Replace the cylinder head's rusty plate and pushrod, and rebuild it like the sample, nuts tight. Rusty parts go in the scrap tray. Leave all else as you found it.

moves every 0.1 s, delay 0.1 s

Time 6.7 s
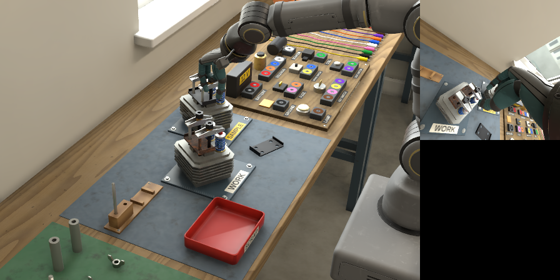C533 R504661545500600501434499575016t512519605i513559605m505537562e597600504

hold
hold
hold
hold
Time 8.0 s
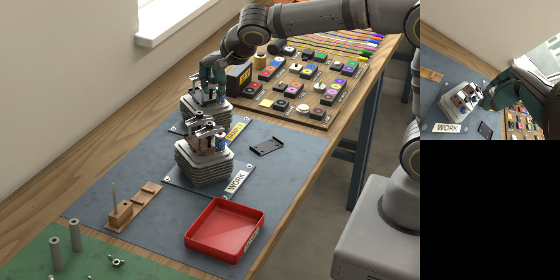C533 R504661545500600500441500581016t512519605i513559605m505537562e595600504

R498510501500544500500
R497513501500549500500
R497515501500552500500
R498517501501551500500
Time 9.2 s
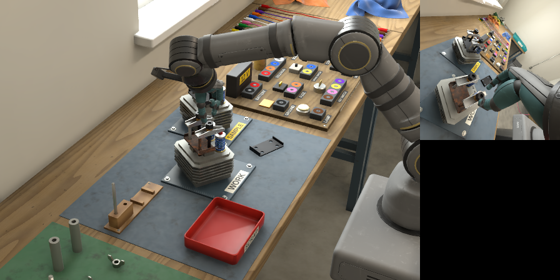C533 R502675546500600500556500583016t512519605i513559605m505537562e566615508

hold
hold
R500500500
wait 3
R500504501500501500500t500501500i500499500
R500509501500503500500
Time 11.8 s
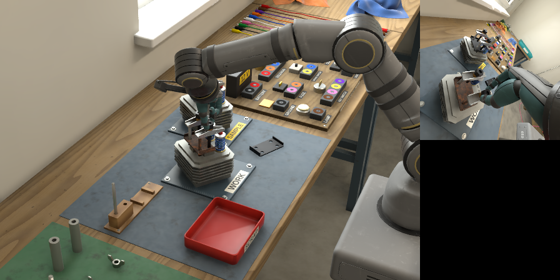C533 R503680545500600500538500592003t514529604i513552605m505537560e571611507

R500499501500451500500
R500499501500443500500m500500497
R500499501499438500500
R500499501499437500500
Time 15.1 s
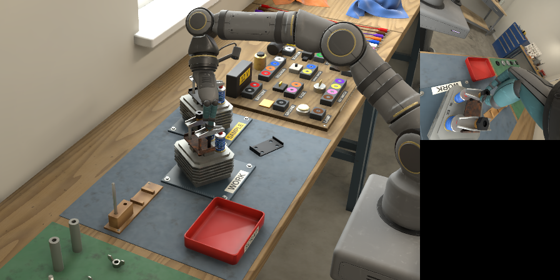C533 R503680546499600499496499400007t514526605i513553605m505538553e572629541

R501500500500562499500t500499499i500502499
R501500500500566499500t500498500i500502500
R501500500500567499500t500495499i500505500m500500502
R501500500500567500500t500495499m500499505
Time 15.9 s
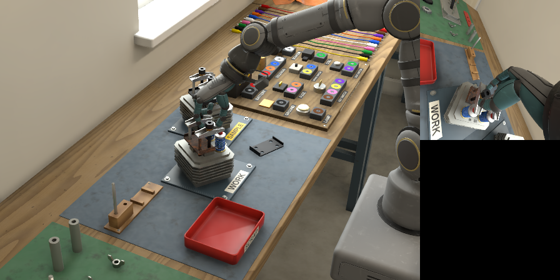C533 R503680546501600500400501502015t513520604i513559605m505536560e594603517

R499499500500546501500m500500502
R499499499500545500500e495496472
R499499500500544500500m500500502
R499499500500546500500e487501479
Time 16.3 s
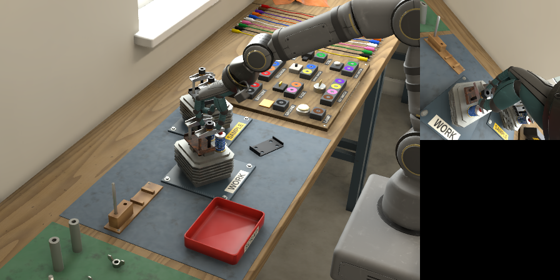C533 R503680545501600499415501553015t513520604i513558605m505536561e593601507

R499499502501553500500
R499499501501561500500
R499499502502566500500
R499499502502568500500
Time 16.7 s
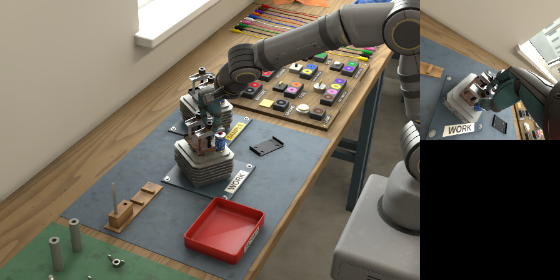C533 R503680545500600499467501594015t513520604i513558605m505536562e584603503

R500500501501568499500
R500500500500568499500
R500501500500567499500
R500501500500565499500
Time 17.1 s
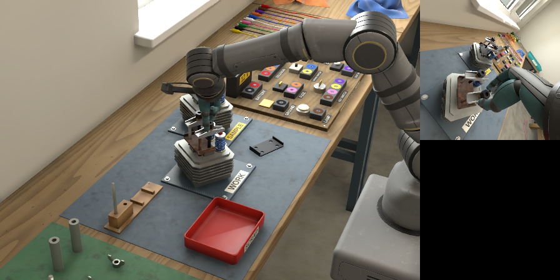C533 R503680546499600500547500588015t513520604i513558605m505536562e567614502

R500501500500555499500
R501500500500543499500
R501499500500525500500
R501499501500512500500
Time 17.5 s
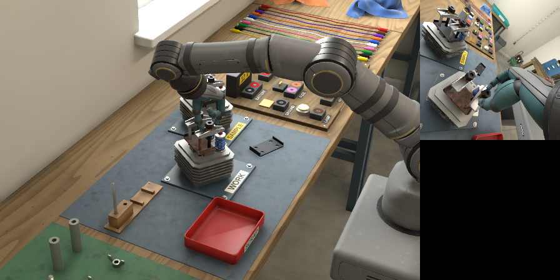C533 R503680545500600500587500549015t513520604i513558605m505536562e555626506

hold
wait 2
R500500501500499500500t500504500i500496500
hold
R500500501500498500500i500496500
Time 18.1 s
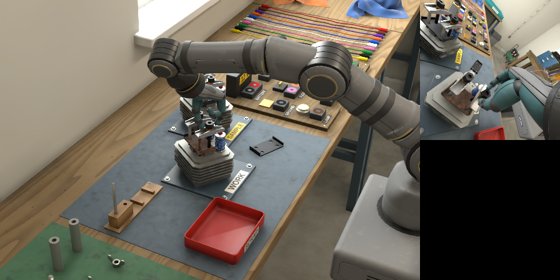C533 R503680546500600500588500547012t513522604i513557605m505536562e555627506

Rt499503500i500496500
R501499500t499503500i500496500
R501499500500497500500i500495500
R501499500500489500500t500503501i500501500
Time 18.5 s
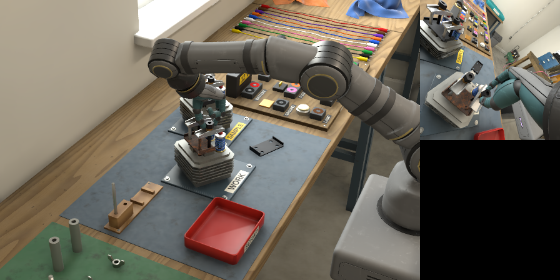C533 R503680546500600500587500549007t513525604i513553606m505536562e555626506

R500500500500478500500t500501500i500497499
R500499500500462500500t501507498i502491497m500500499
R500499501500448500500t501513495i502484495m500500497
R500499501500438500500t501514495i503483494
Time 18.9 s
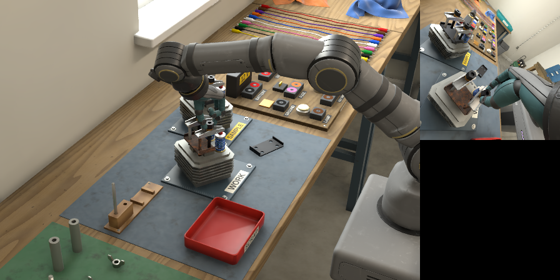C533 R503680546500600500569500572005t513527604i513552605m505536562e562618502

R500499501500435500500t501515495m500500497
R500499500499435500500m500500497
R500499500499435500500
R500499500499435501500m500500497
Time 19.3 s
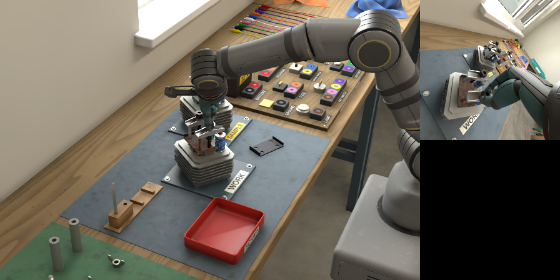C533 R503680546501600500499500600004t513527604i513551605m505537558e579606501

R500499500499437501500
R500499500499442501500
R500500500500449500500m500500498
R500500500500454500500e515498516
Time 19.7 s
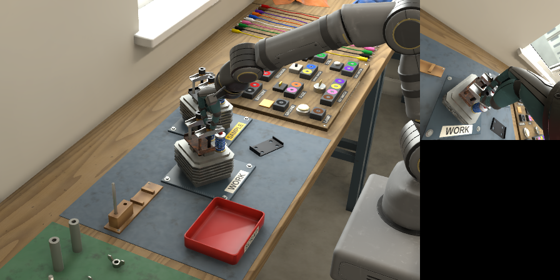C533 R503680545501600499431501573004t513527604i513551605m505537556e591601505

R500500501500456500500
R501499501499456500500t502514495m500501498
R500499501499453500500
R500499501498447500500e495508535
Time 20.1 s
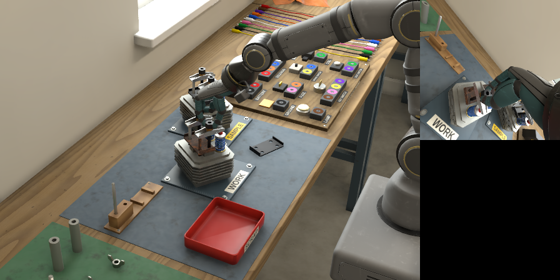C533 R503680546501600501404501527004t513528604i513552605m506537553e593602511

R499499500498440501500
R499498501497436501500
R499499500497434501500
R499499500498434500500
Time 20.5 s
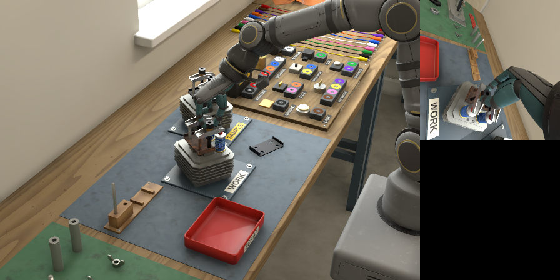C533 R503680545501600501409501458005t513527604i513551605m506538553e589608526

R500499500499435500500
R500499501499435500500
R500499501499439500500
R500499501500448500500
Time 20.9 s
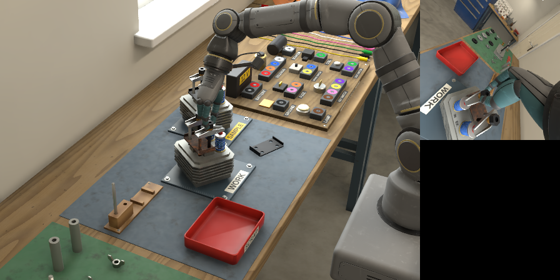C533 R503680545500600500466500406005t513527604i513551605m506538553e576622538

R501499501500461500500
R501499501500477500500
hold
hold
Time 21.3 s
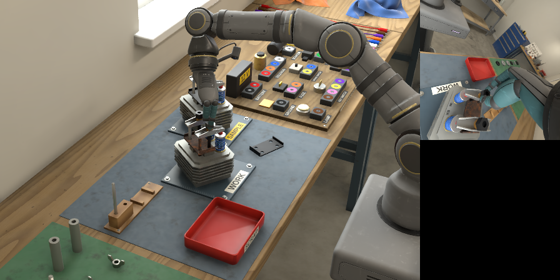C533 R503680545500600500510500400005t514527604i513551605m506538553e568631539

hold
R500499501500505499500t500510497i501490497
R500499501500513499500t500502499i500498499
R500499501500531500500t500499500i500501500
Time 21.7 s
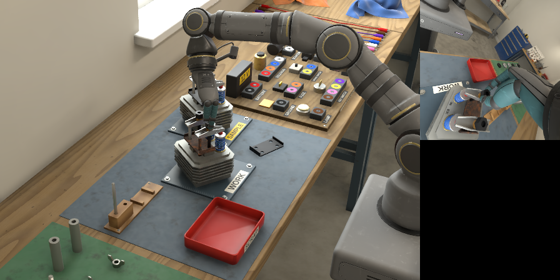C533 R503680546500600500508500400005t513527604i513551605m506538553e569630539

R500499500501549500500t500498500i500501500
R500499500500562500500t500498500i500501500
R501499500500566500500t500497500i500502500
R501499500500567500500t500496500i500505500m500500502
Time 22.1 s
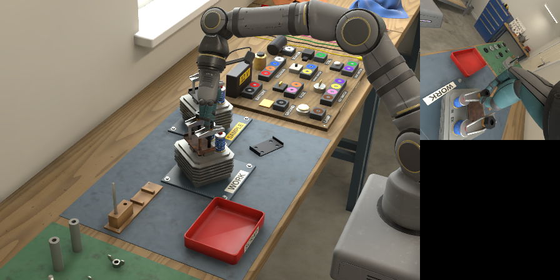C533 R503680546500600500453500412009t513524604i513554606m506538553e583616535

R501500500500568500500t501495500m500500505
R500500501500568500500t500498501
R500500501500566501500i500501500m500500505
R500500501501559501500m500500505
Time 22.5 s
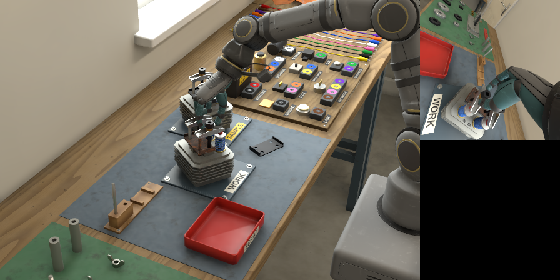C533 R503680546501600500403501474016t513520605i513559606m506537557e592604519

R500499500501552501500m500500502
R499499500500546500500m500500502e500494469
R499499500500544500500
R499499500500543500500
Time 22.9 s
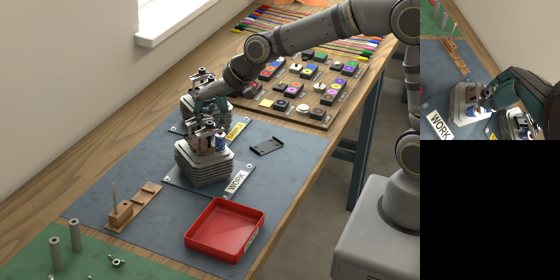C533 R503680546501600500406501535015t513520605i513559606m506537561e593601508

R499499501501545500500m500500501e489502481
R499499501501551500500
R499499501501559500500
R499499502501565500500
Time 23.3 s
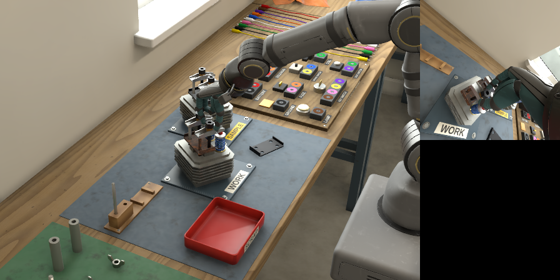C533 R503680545500600499439501580015t513520605i513559606m506537562e588602502

R499499502501568500500m500500501
R499500501501568500500
R500500500501568499500
R500501500500567499500
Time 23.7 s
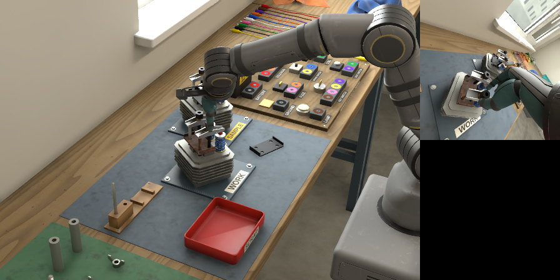C533 R503679546499600500516500599015t513520605i513559606m506537562e571610499

R501501500500566499500e448546504
R501501500500557500500
R501500500500545500500
R500500500500527500500
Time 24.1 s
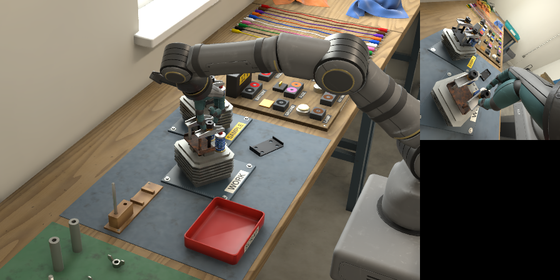C533 R503680546500600500579500561015t513520605i513559606m506537562e556625501

hold
hold
hold
R501499500499503500500t500504500i500497500
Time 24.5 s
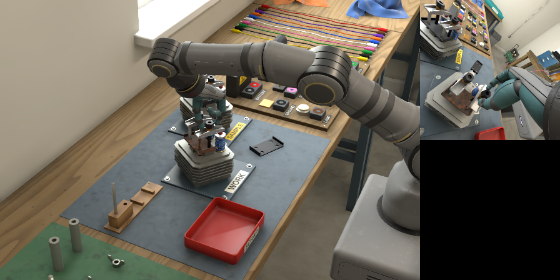C533 R503680546500600501588500547015t513520605i513559606m506537562e554628503

R501499501499505500500t500507500i500494500
R500499501500504500500
R500500501500498500500t500507500i500494500
R500500501500488500500t500507500i501494500
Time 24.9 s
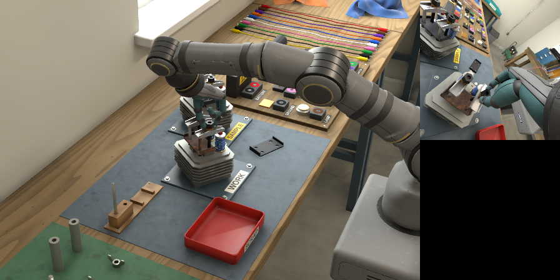C533 R503680546500600500590500544006t513526605i513554606m506537562e553629504

R501500501500477500500t500505498i500495498
R500499501500461500500t501511496i502490496m500500498
R501499501500447500500t501517493i502484493m500500497
R501499501500438500500t501518493i503484494
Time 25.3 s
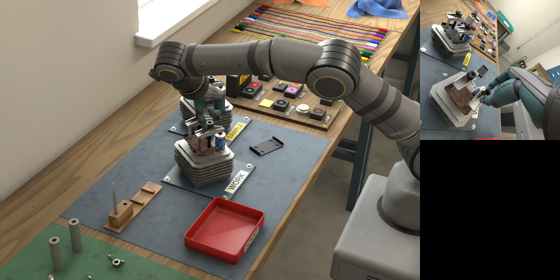C533 R503680546500600500566500575004t513528605i513552605m506537561e560620499

R501499501500435500500i503484494m500500497
R501499501500435500500
R500498501500434500500m500500497
R500499501500434501500
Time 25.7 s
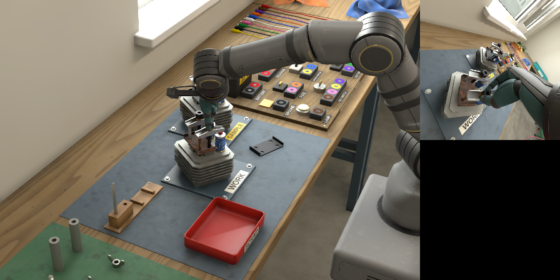C533 R503680545501600500493500600004t513528605i513552605m506537558e578606498

R500499501500435501500
R501499501499441501500m500500498
R500499501499448500500
R500499501499453500500e516497518
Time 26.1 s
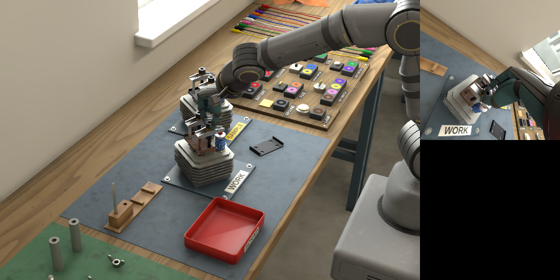C533 R503680545501600500428501569004t513529604i513552605m506537555e590601503

R500499501500456500500t501516494m500500498
R500499502500456501500e507501524
R499499501500454500500
R499499502499448500500
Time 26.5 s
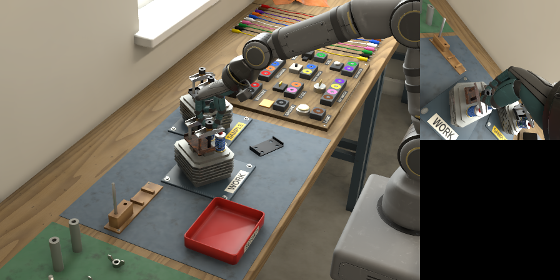C533 R503680545501600501403501524004t513528604i513552605m506537554e593601510

R499498501499440501500e490513541
R499498501499435501500
R499498501499433501500
R499499500499433500500
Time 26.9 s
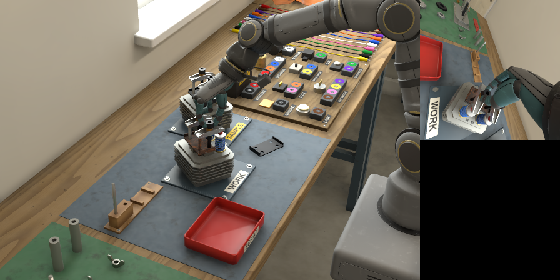C533 R503680546500600501412501452004t513528604i513552605m506537554e589607525

R499499500499433500500
R499499500499434500500
R500499500499436499500
R500499500500445499500
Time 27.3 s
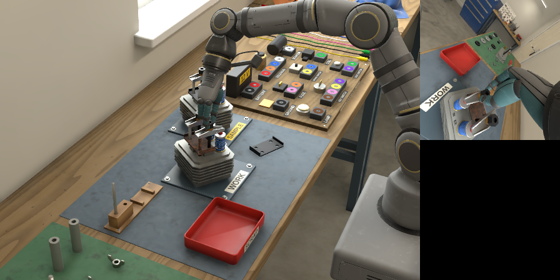C533 R503680546499600500472500404004t514527605i514551605m506537554e577621537

R500499500500458499500
R501499500500475499500
hold
hold
